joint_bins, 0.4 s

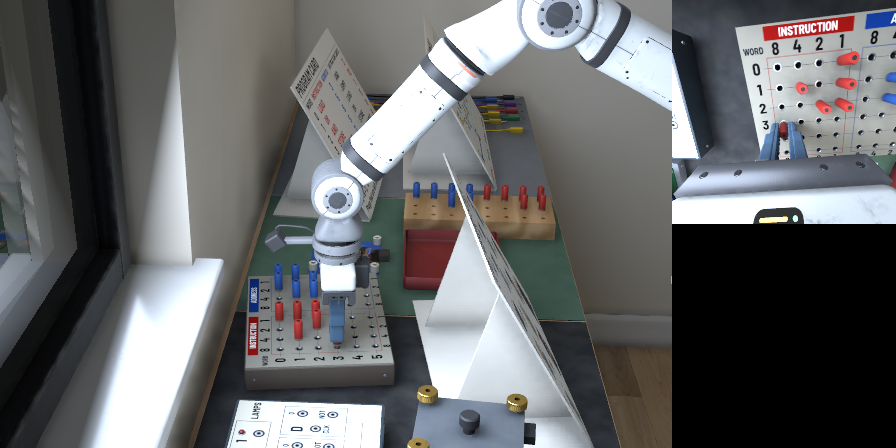R joints 0 54 85 0 41 -2, 681 1 72, 1 0 -100, 3 -100 0, 12. Torso joints 512. Base. Camera 703 1344 880, -1 -90 -43, -100 2 0

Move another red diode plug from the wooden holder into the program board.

128 130 127 128 127 128 50 128 128 128 128
